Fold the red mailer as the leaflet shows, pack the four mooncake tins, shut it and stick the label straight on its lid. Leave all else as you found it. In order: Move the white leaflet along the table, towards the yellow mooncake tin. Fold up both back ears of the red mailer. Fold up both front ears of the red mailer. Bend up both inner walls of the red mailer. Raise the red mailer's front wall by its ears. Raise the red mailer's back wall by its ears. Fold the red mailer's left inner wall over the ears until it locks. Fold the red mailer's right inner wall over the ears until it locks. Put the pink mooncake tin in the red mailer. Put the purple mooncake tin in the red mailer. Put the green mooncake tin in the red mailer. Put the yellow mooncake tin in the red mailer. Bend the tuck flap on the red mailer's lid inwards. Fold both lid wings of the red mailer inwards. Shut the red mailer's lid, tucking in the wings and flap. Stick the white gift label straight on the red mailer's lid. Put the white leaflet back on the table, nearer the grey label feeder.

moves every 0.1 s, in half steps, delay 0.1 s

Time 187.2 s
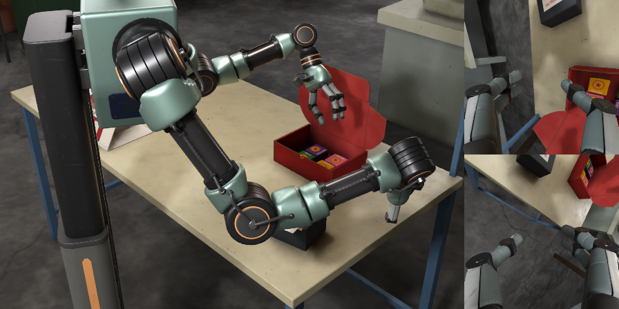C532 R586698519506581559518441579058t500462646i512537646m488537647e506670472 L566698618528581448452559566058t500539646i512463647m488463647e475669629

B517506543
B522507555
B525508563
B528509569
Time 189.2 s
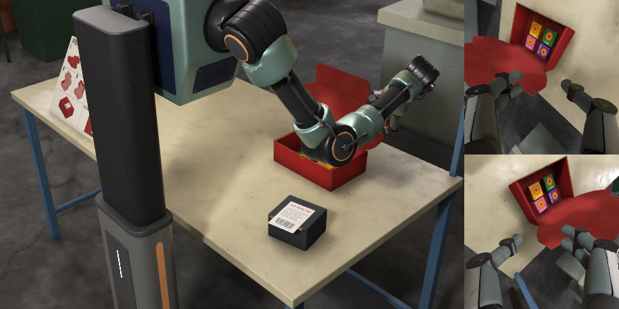C532 R600698614477581554478441578058t500462646i512537646m488537647e552670534 L534699690550581468427559534058t500539646i512463647m488463647e449669655

R508492516503506513500 L517492504487494497500
R519490536507514528500 L537488516473486496500
R527490545510516531500 L546490521468484496500
R526490544510516531500 L546490521468484496500
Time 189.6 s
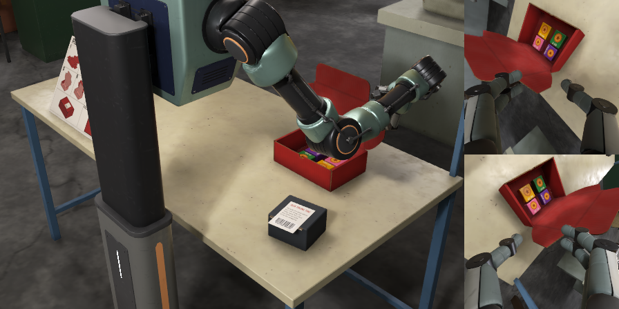C532 R602697619470575559491436577058t500462646i512537646m488537647e555667537 L540697692553575462426563522058t500539646i512463647m488463647e452666658

R522488542508516532500 L544488518468484496500
R518488540509514529500 L541486512469484494500
R508490540508510522500 L540490501476488496500
R497494544504506515500 L542494491483494498500
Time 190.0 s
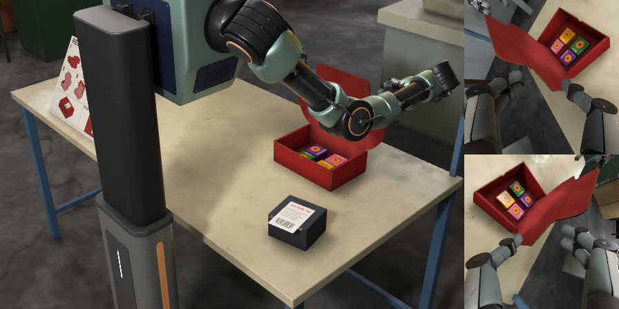C532 R607695629461563567514432572058t500462646i512537646m488537647e562660545 L550695696560563451427568497058t500539646i512463647m488463647e461659664

R484500547502498506500 L543500477493502498500
R474502550500492500500 L547504466502508499500
R467504551500490497500 L546504462504510499500
R468504545503492495500 L540502464505508496500
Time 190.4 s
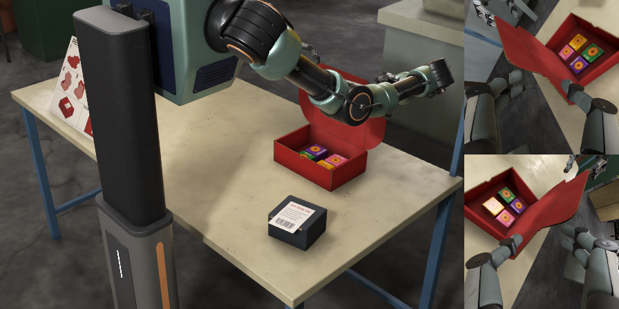C532 R604695640457560567516432571058t500462646i512537646m488537647e563654554 L560696690559560447427568496058t500539646i512463647m488463647e470654663

R475502529511492491500 L525500471505508488500
R485498513519492489500 L510498481508508478500
R490496501528492487500 L499496490510508471500
R493496495528490484500 L495498494511510470500
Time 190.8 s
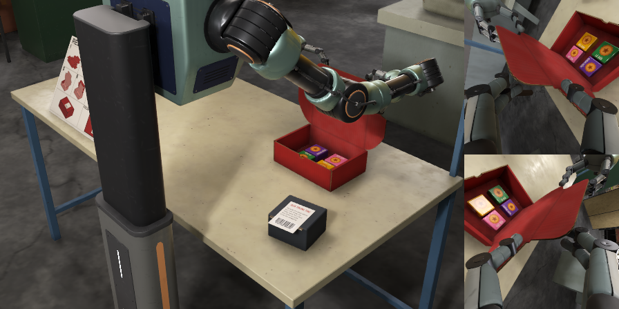C532 R600696646456556570507424565058t500462646i512537646m488537647e561654558 L566696685563556446435576504058t500539646i512463647m488463647e473654661

R494498492525486479500 L493498495517514473500
R493498495518482477500 L492498494522518479500
R493500495512480474500 L494498492524520482500
R493500495510480471500 L495500494525520487500
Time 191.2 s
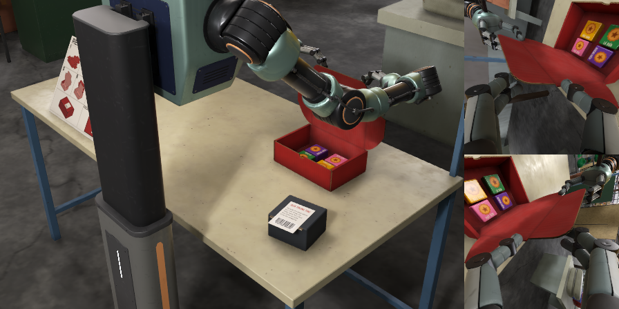C532 R598696645456551574487415551058t500462646i512537646m488537647e560657555 L564696685566551445452585521058t500539646i512463647m488463647e470657660

R492502494508480470500 L494502492528520487500
R491504492508482470500 L492504491531518487500
R491506492507482468500 L491506492532516489500
R492506494506484466500i500498501 L492506494534516490500
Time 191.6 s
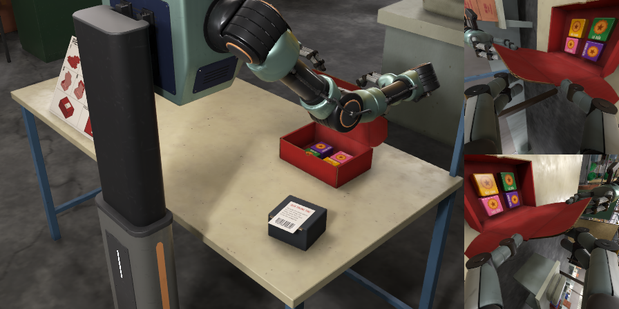C532 R597697644458556571462418542058t500462645i512538646m488537647e558659554 L563697683564556448464582545059t500538646i512462647m488463647e469659658

R492508494503488466500 L492508494533514493500i500502500
R494510492500490463500t500499500 L493510495535510495500
R492512494498492463500 L492512494536508499500i500503499
R492512494493494464500i500497500 L492512494537506500500
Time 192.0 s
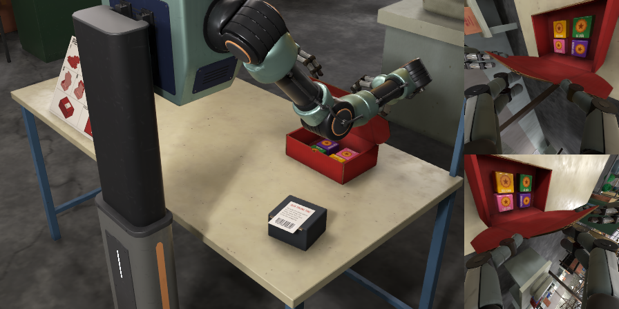C532 R596699642468565569438430537058t500462645i512539647m488537647e553663553 L562699683562565457473570567058t500538646i512462647m488463647e467663654

R495510494490498466500 L493510495537502503500
R495510494487502466500i500497499 L493510495535498507500
R496510495485506466500 L496508495533494511500
R496508495484506469500 L496508495530494511500
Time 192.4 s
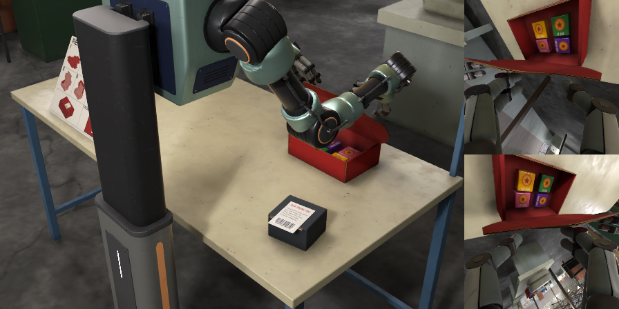C532 R596702641486577562423452542058t500462645i512536647m488537647e545668553 L561702682559577476471548583057t500538646i512464646m488463647e466668646

R497504497490504482500 L496504498521496506500i500500501
Li500499501
Ri500501500
hold
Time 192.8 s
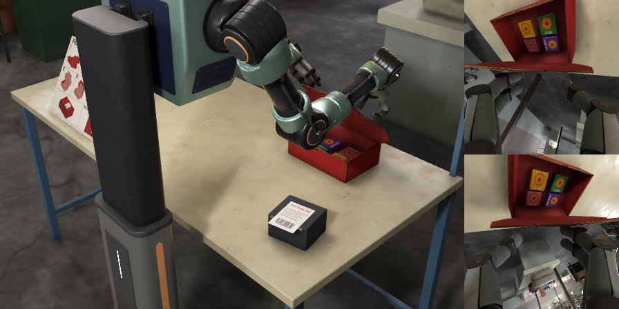C532 R596704641496581558419463546057t500462645i512535646m488537647e539670555 L560703683557581487467536587058t500538646i512463647m488463647e467670640

hold
hold
R496496498i500501500 L497498497
L496498495
Li500499500
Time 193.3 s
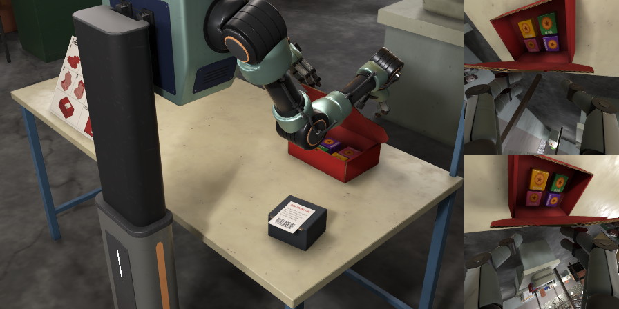C532 R596704641496581558419463546058t500462645i512536646m488537647e539670555 L560703683557581487467537587058t500538646i512463647m488463647e467670640

hold
hold
B504501500
B514502500
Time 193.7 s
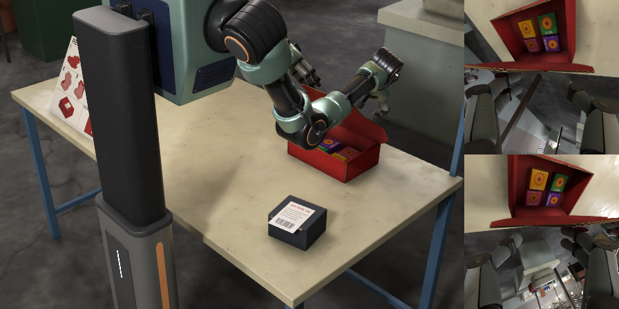C532 R596703641496581558419463546058t500462645i512536646m488537647e539670555 L560703682557581487467537587058t500538646i512463647m488463647e467670640

L500498500 B528504500
B539506500
B542507500
B538506500
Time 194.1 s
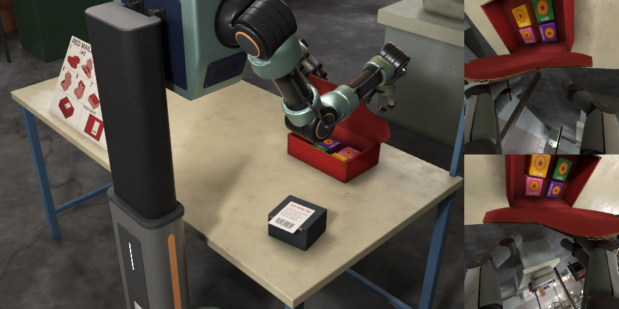C532 R604703650496581558419463546058t500462645i512536646m488537647e546670563 L568703692557581487467537587058t500538646i512462647m488463647e474670648

Li500501500 B527504500
B510501500
hold
hold
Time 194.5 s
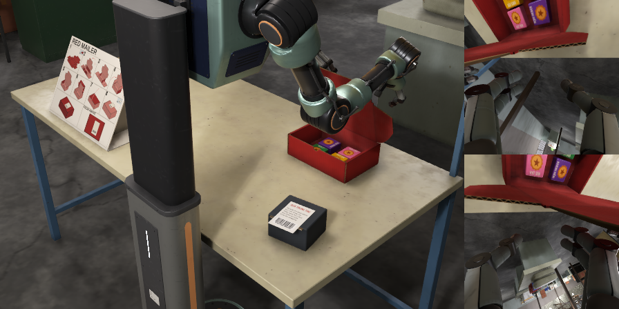C532 R611704659495582557419463546058t500462645i512536646m488537647e554670572 L576704701556582486467537587058t500538646i512463647m488463647e481671656

hold
hold
hold
hold
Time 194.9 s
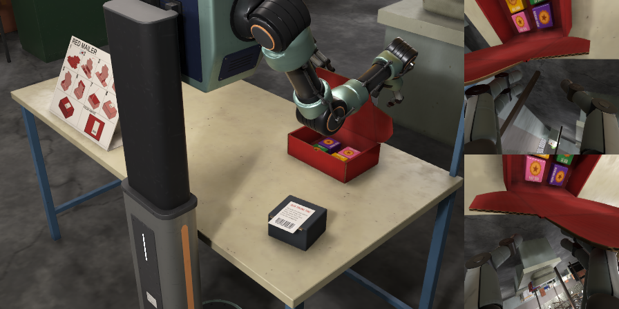C532 R609703657496581558419463546058t500462645i512536646m488537647e553670572 L574703698557581487468536587058t500538646i512463647m488463647e481670656

hold
hold
hold
R497488487498514517500t500504500i500496500m500496500 L492488494483486504500t500496500i500504500m500504500
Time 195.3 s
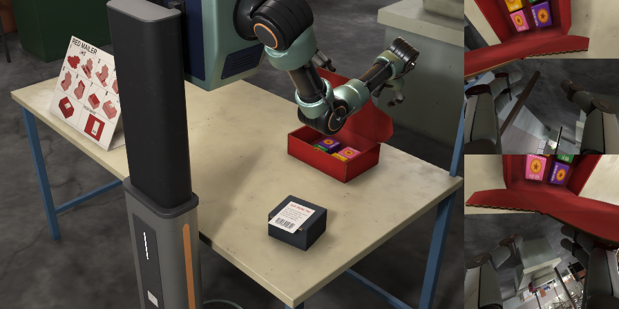C532 R610703657496581558419463546058t500462645i512536646m488537647e554670572 L574703699557581487467537587058t500538646i512463647m488463647e481670656

R499482480495526535500t500512500i500488500m500488500 L488482492465474508500t500488500i500512500m500512500
R499478477496530542500t500512500m500488500 L485478492461470509500t500488500i500512500m500512500
R495478475498530541500t500512500i500488500m500488500 L484478490461468509500t500488500i500512500m500513500
R494478471498532541500t500503499i500498499m500497499 L480476488458468509500t500496499i500503499m500504499
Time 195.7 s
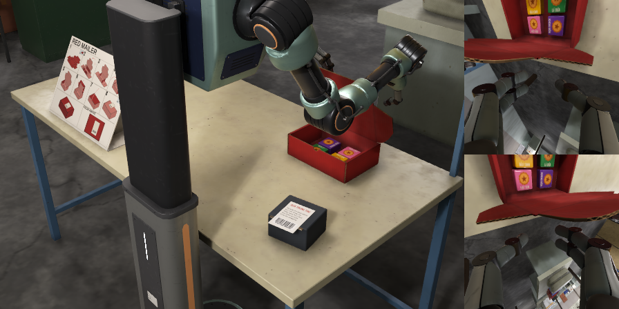C532 R610700654488581558437449558040t500471646i512528646m488529647e557669570 L572700697555581479453551572040t500529646i512472647m488472647e480670659

R491478471496532542500t500511497i500492498m500492498 L480476485458470509500t500488497i500509498m500509498
R493478472496530542500t500502500i500499500m500499500 L481478487458470509500t500497499i500502499m500503499
R495478475496530542500t500509498i500493499m500493499 L484480490460468508500t500490497i500508498m500508498
R495482478496532542500t500499501i500500501m500499501 L484484490459468511500t500502501i500500501m500499501
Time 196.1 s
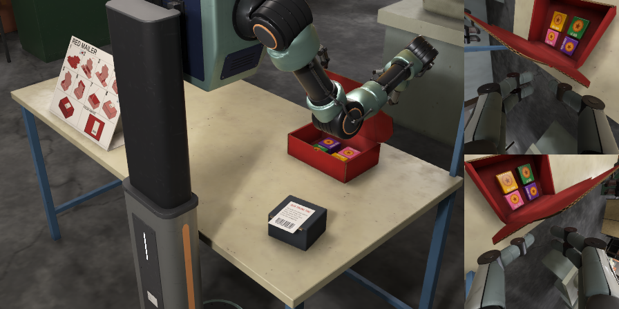C532 R608695648476576560475435572024t500480644i512521646m488521646e562669564 L568695694556576467433565536021t500519644i512480646m488481646e477669662

R492486481496532542500t500504499i500497500m500497500 L485486489459468511500t500497500i500503500m500503500
R490492485498530541500t500511497i500492498m500492498 L485490489458468509500t500505502i500498501m500497501
R488494489498530541500t500497502i500501501m500501501 L487494487458468509500
R487496490496532542500t500494502m500503501 L487496487460470508500i500498501
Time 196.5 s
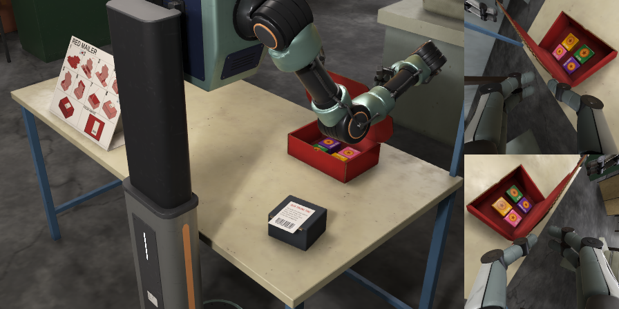C532 R607693645468568565513435575011t500487643i512515645m488515645e564669559 L565693692560569458424565498020t500519645i512481646m488482646e473670665

R487496490496532542500 L488494489460470508500
R487494490496530539500 L490496488461468509500
R485496492498530541500 L490496488459468511500
R485498494498528538500 L491498486462472508500
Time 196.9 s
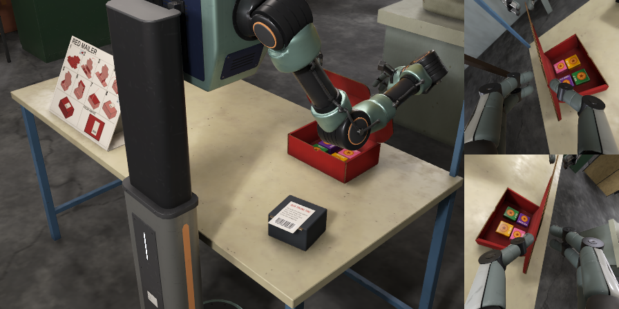C532 R604692643463559572550447569023t500479645i512520647m488520646e563671553 L563692690566560454425553461024t500521645i512480647m488480646e467672664

R486502499497524531500 L498502486470478507500
R485508510497516521500 L507510484480484504500
R484516521499508511500 L519514482488492502500
R485520528 L524520482496496501500
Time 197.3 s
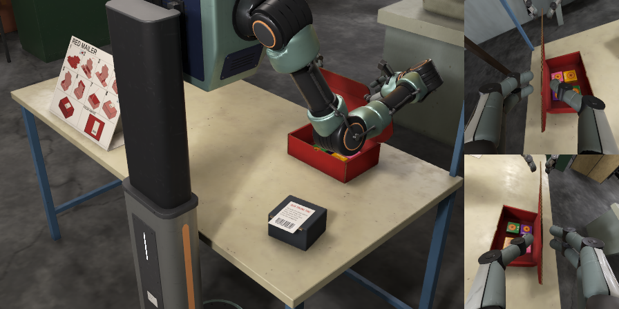C532 R601693644463553576569461561023t500479645i512520647m488520646e561673550 L564693687570553453430540441024t500521645i512480647m488480646e464674662

R485520528 L526520481
R488510517 L515512487
hold
R497498497
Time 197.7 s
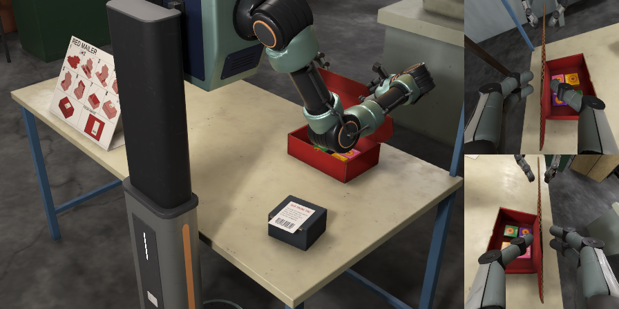C532 R599697649463553576570461560023t500479645i512520647m488520646e558673555 L569697684570553453430539440024t500521645i512480647m488480646e468674659

hold
L499498498
hold
R500498500 L500498500
R500498500 L501498502
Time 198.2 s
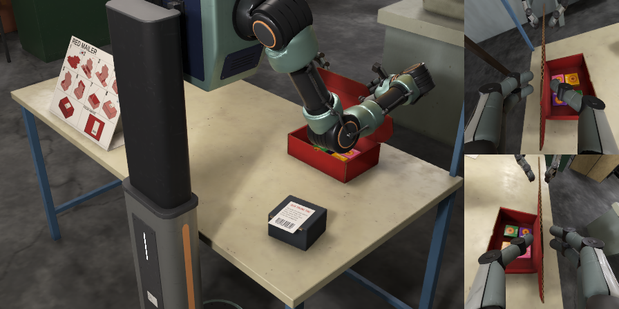C532 R599697649463553577570461560023t500479645i512520647m488520646e558673555 L569697684570553453430539440024t500521645i512480647m488480646e468674659

R500498500
L499498498
hold
hold
Rt500505500i500495500m500495500 Lt500496500i500505500m500504500
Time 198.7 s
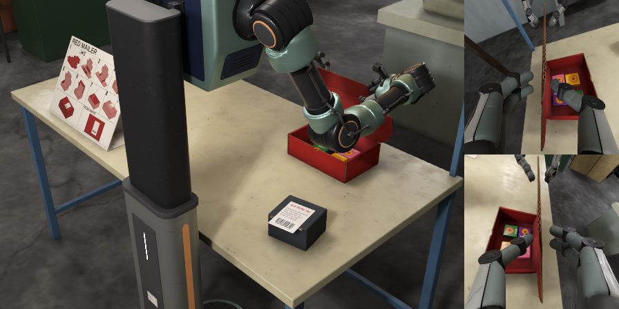C532 R599697649463553576570461560023t500479645i512520647m488520646e558673555 L569697684570553453430539440024t500521645i512480647m488480646e468674659

hold
Ri500495500m500495500 Lt500495500i500505500m500504500
Rt500505500i500495500m500495500 Lt500496500i500505500m500504500
Ri500495500m500495500 Lt500496500i500505500m500504500
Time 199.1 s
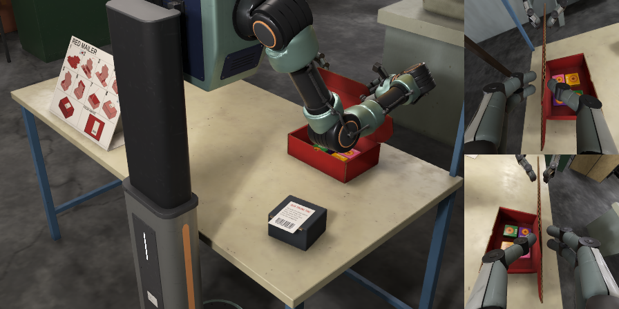C532 R599697649463553576570461560014t500484645i512515647m488515647e558673555 L569697684570553453430539440015t500517645i512485647m488484646e468674659

Rt500505500i500495500m500495500 Lt500496500i500505500m500504500
Rt500505500i500495500m500495500 Lt500496500i500506500m500504500
Rt500505500i500495500m500495500 Lt500496500i500506500m500504500
Rt500505500i500494500m500495500 Lt500496500i500506499m500504500
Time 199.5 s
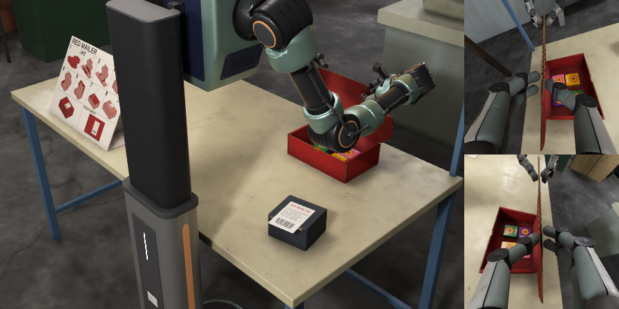C532 R599697649463553576570461560004t500489645i512510647m488510647e558673555 L569697684570553453430539440006t500512645i512490647m488488646e468674659

Rt500501500i500499500m500499500 Lt500496500i500502499m500504500
Rt500509496i500493497m500494497 Lt500501500m500504500
Rt500517490i500487493m500487493 Lt500501500m500504501
Rt500522487i500482491m500483491 Lt500494498i500505498m500502499
Ri500483491 Lt500485493i500511495m500508495
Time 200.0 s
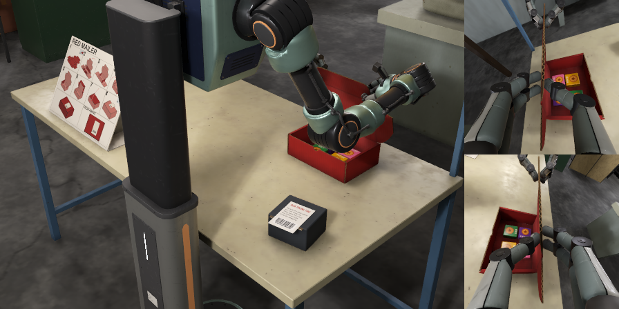C532 R599697649463553576570461560000t500492645i512507647m488507646e558673555 L569697684570553453430539440001t500511646i512492647m488493647e468674659

Rt500521488i500482491m500483492 Lt500477488i500517492m500514492
Lt500478487i500518491m500516491
Lm500515492
Lt500479488
Li500518491
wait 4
R499498498498500501500 L498496501498500501500
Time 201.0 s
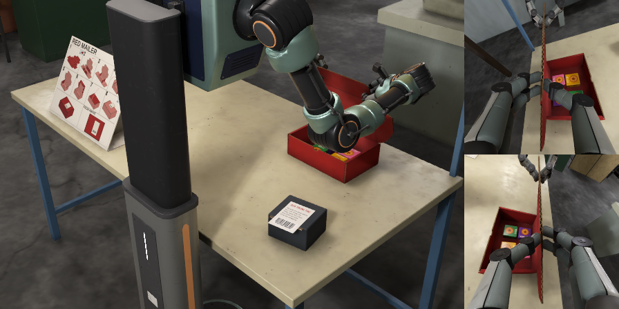C532 R599697650463553577570461560000t500493645i512507646m488507646e558673555 L569697684570553453430539440000t500508645i512493646m488494646e468674659

R507496505494500508500 L505496506494500508500
R516492513486500517500 L514494514486500517500
R525492521479500525500 L524492522479500525500
R529492525476500528500 L527492527476500528500
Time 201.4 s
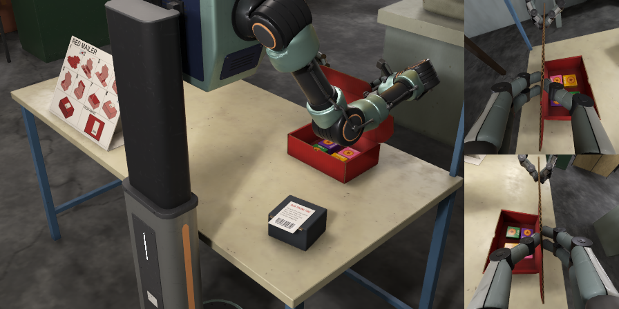C532 R601696651459555573573472563000t500493645i512507646m488507646e561671559 L571696686566555449427528437000t500508645i512493646m488493646e472672662

R529494525475500526500 L529494528478500526500
R528496524480500522500 L527498527481500524500
R525498521484500516500 L524500522486500517500
R524502519 L522502520
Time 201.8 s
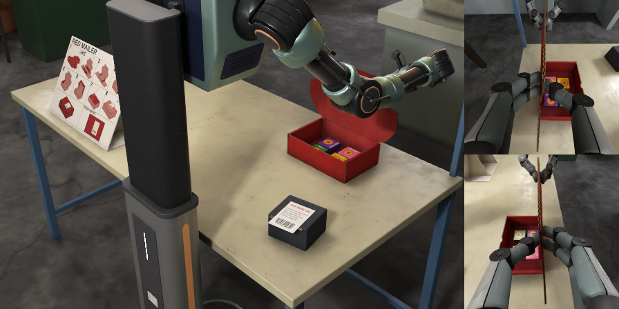C532 R607695656449557565576494565000t500493645i512507646m488507646e573659571 L577695691556557440424506435000t500508645i512494646m488493646e486660672

R518504516502500496500 L517504517505500496500
R513506510513502484500 L510506512514500486500
R507508505522502474500 L505508506524500475500
R503510500527500467500 L500510503530500467500
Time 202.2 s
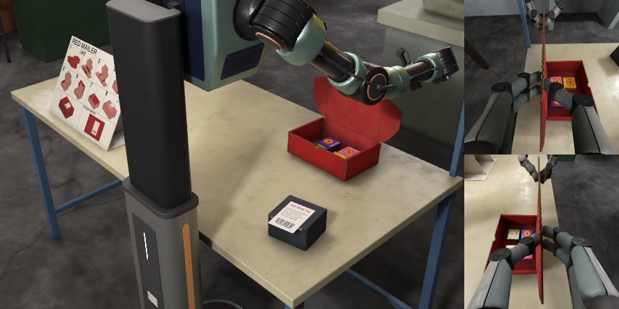C532 R612695661452557567575488565000t500493645i512507646m488506646e577653575 L582695695558557442425511435000t500508645i512493646m488494646e490654675

R499512498530500464500 L497512500531500466500
R497514497532500463500 L496514498533500465500
R496514495532500463500 L496516498532500463500
R496514495533500462500 L495514497533500462500
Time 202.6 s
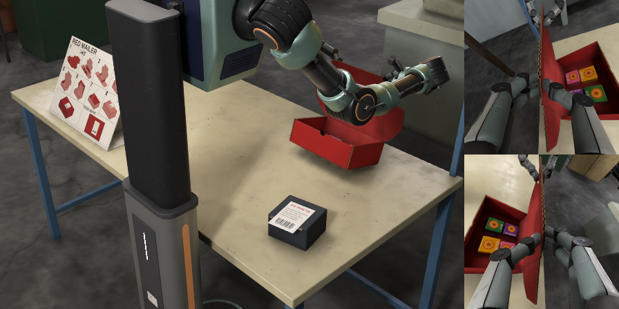C532 R612697661464552577570460560000t500493645i512508647m488506646e570662568 L582697695570553452430540440000t500507645i512492646m488494645e483663669

R495512494532500463500 L493512495535498463500
R494512492532500463500i500480490m500485493 L492514494535498463500t500480489i500521490
R495510494525500471500 L492510496525500471500
R497506497513500484500 L496506498514500486500
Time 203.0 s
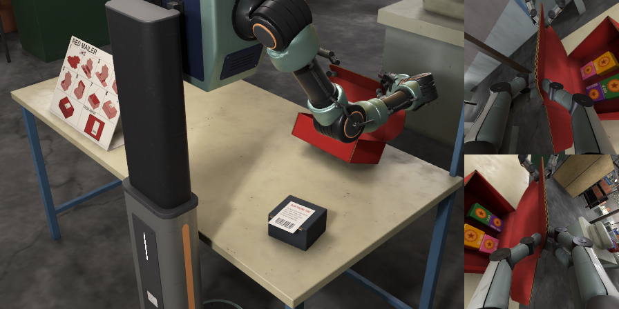C532 R611699660478540589553428545000t500493645i512509647m488506646e562670561 L582699695585540465447572454000t500507644i512492647m488494645e474671662

L498504501
hold
hold
hold
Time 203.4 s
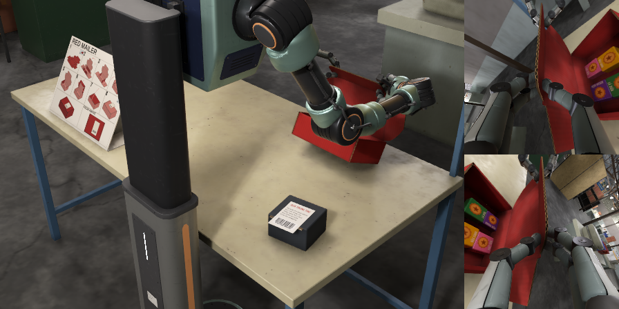C532 R612699661479538590550425543000t500493645i512509647m488506646e561671560 L582699695586538466450575457000t500507644i512492647m488494645e473672661

hold
R491496492494500508500 L491496495494500508500
R487492487486500514500 L485492489487500516500
R486490486483500517500 L484490487485500520500
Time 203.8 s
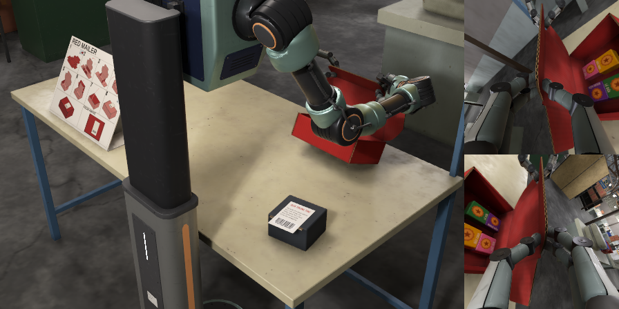C532 R611699660478540589553429545000t500493645i512508647m488506646e561671559 L581699694585540464447571454000t500507644i512492647m488494645e473672661

R486492486483500520500 L484492487484500518500
R487492487486500517500 L487494490486500517500
R488494489486500514500 L488494492487500516500
R489494491486500514500 L488496492489500515500
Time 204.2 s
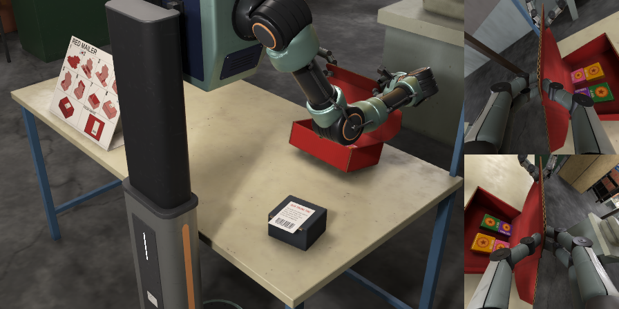C532 R608697657472546584562442553000t500493645i512508647m488506646e561671559 L578697692579546460438558446000t500507645i512492647m488494645e473671662

R489496491487500513500 L488496492489500515500
R488496489491500511500 L487496490492500512500
R487498487494500508500 L485498489495500507500
R486500486498500501500 L484500487
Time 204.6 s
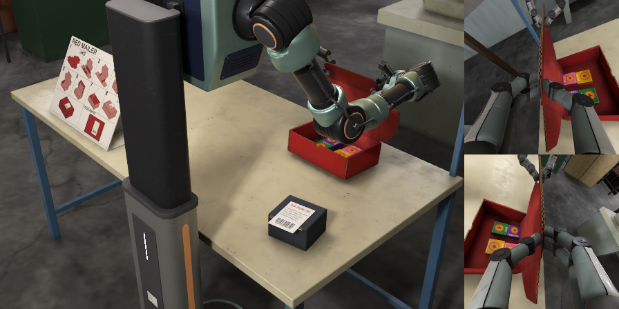C532 R606696656468550580567453557000t500493645i512508647m488506646e562670560 L576696690574550456434548442000t500507645i512493647m488494645e474671663

R482500484503498497500 L482500484503502497500
R482502484505498493500 L479502484506502495500
R480504483508500491500 L479504484509500489500
R476506478516500482500 L476508481516500482500
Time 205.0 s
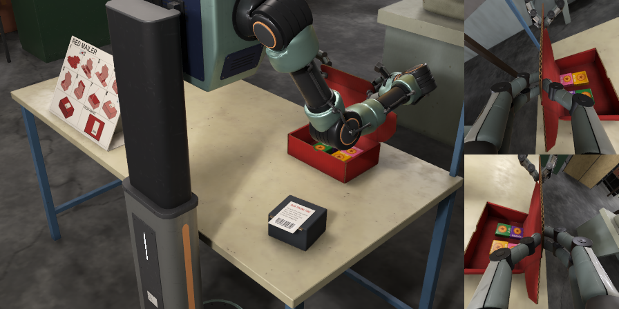C532 R603696653468550581566450556000t500493645i512508647m488506646e559672557 L573696687575550456434550444000t500507645i512493646m488494645e470673660

R471512475525500471500 L472512476524500472500
R470514473529500466500 L470514473530500467500
R468516472532500463500 L468516474533500465500
R472518476532500463500 L474518478532500463500
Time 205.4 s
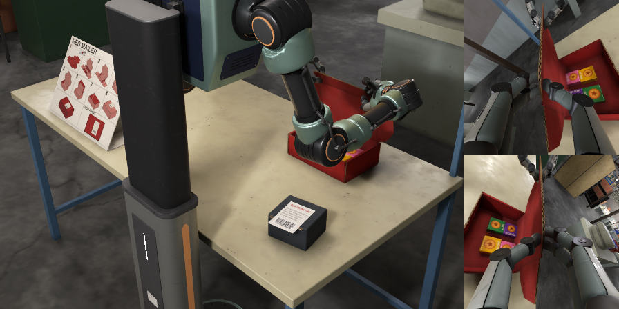C532 R597699648478540589553428545000t500493645i512508647m488506646e550677547 L567699682585540465447572455000t500507645i512493647m488494645e460678652

R478518480532500463500 L476518481532500463500
R479518481532500463500 L479518481533500462500
R479518481533500462500 L480518483535500463500
R480518483532500463500t500520489i500479489m500485492 L482518484533500465500t500480489i500521489m500514493
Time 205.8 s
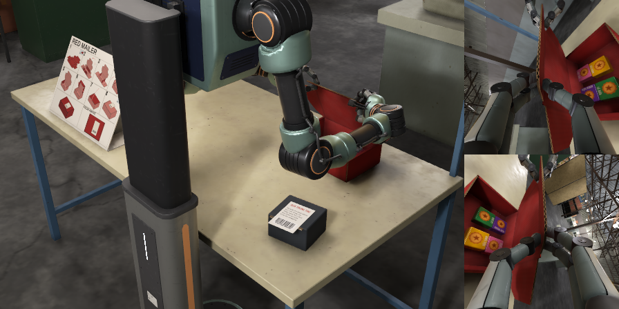C532 R593703644487523596531408526000t500493645i512508647m488506646e540680538 L563703679593522472470592474000t500507645i512492647m488494645e449681644

R483518486532500463500 L483518486532500463500
R487516490532498463500 L487516490532500463500
R491516492532498463500 L492516494533498465500
R493514495532500463500 L495514494535498463500
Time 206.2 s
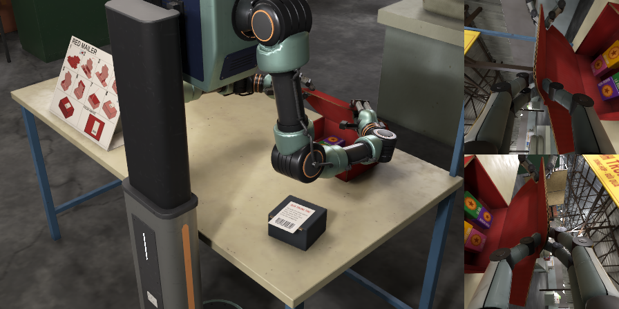C532 R590706642490503599505400503000t500493645i512509647m488505646e536681536 L560706676597503475496600496000t500507645i512491647m488495645e446681640

R495512497529500466500 L496512495531500466500
R497506497519500476500 L497506497519500479500i500523488m500512494
L499502498509500492500
L497498497
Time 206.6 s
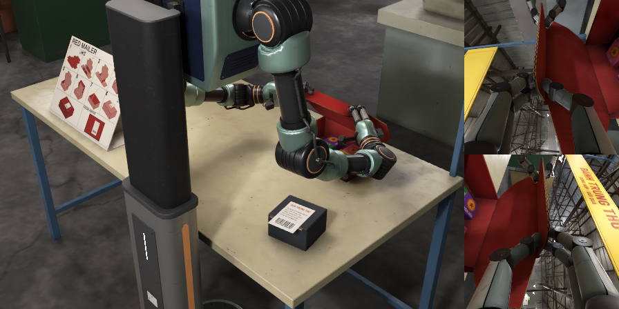C532 R589708641490488599485402486000t500493645i512509647m488505646e538681540 L560709676596488475516598512000t500507645i512492647m488495645e450681642

hold
hold
hold
R498502501505500493500 L500502500506500495500
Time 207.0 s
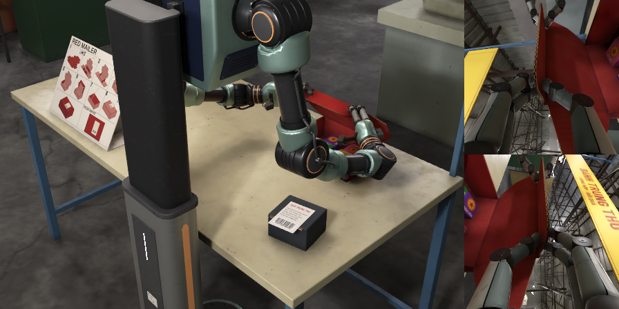C532 R589708641489488599485402486000t500493645i512509647m488505646e538681540 L559708676596488475516598513000t500507645i512492647m488495645e450681642

R498504501510500487500 L500504500511500488500
R500502500511500485500 L501502502513500484500
R500502500511500485500 L501502502514500486500
R500502500511500485500 L500502500513500487500
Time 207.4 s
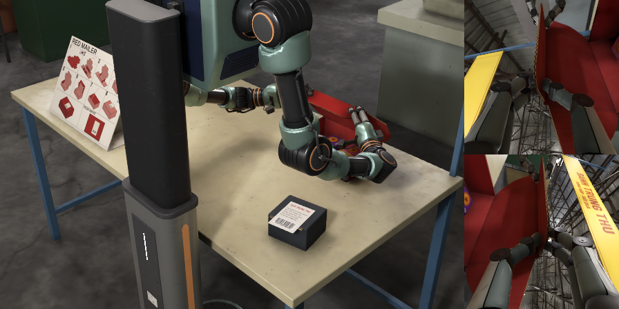C532 R590709641488482598477405480000t500493645i512509647m488505646e540680543 L560709676595482473524595520000t500507645i512492647m488495645e453681644

R500502500511500485500 L500502500513500487500
R500502500513500484500 L501502502514498486500
R501502502513500484500 L501502502514498486500
R501502502513500484500i500477488m500487493 L501502502514500486500
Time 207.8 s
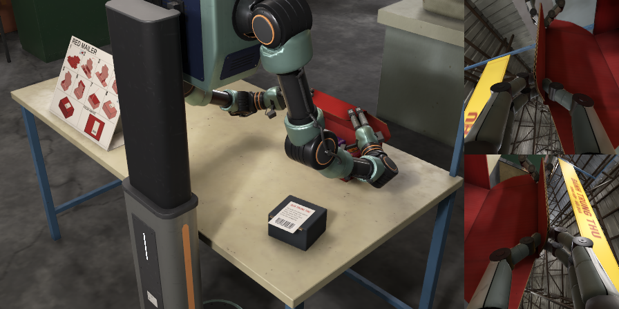C532 R590710642486475596467410471000t500493645i512509647m488505646e544679547 L560710676593475472533590528000t500507645i512492647m488495645e458680647

R501502502514500486500 L501502502513500484500
R501502502513500484500 L501502502513500484500
R501502502511500485500 L501502502513500487500
L500500500509500492500
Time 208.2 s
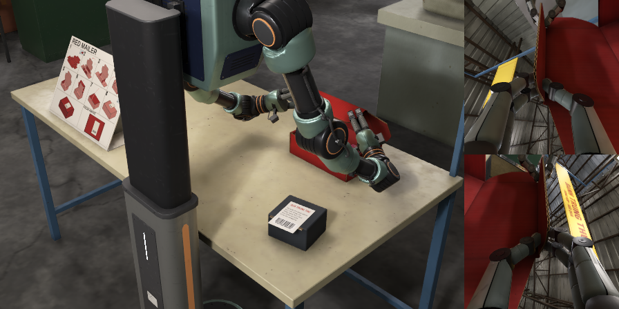C532 R591711642483468593459416464000t500493645i512509647m488505646e551676554 L561711677590468469542584535000t500507645i512492647m488495645e465677653

hold
R496498498500500497500 Lt500481490i500524487
hold
hold
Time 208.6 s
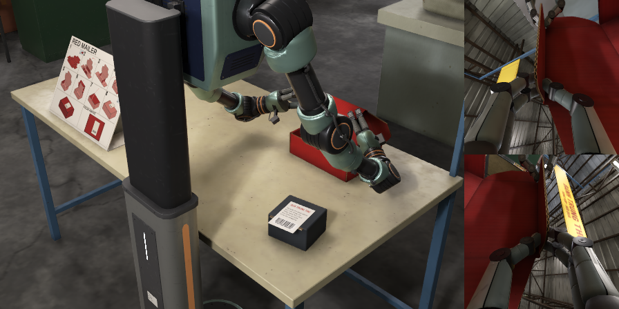C532 R591711642482466592455419462000t500493645i512509647m488505646e554675557 L561711677589466468544581538000t500508645i512492647m488495645e468675655

hold
hold
R496496498 L499496498
hold
